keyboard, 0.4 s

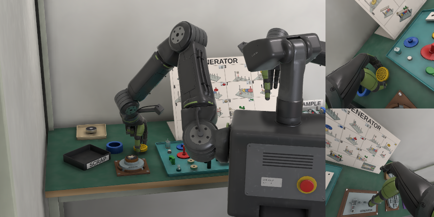R 348 575 1731, 0 100 0, 17 0 98, 96, tips 15 -12 123, 21 106 124, 4 106 125, -13 107 122, -28 104 102. L -83 768 1719, 1 100 -1, -18 -1 -98, 42, tips 15 -17 124, 24 -75 125, 6 -74 125, -10 -41 58, -22 -41 52. Base. Camera 1571, 0 34 94, 100 1 0

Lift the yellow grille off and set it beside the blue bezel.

L> f9 x14
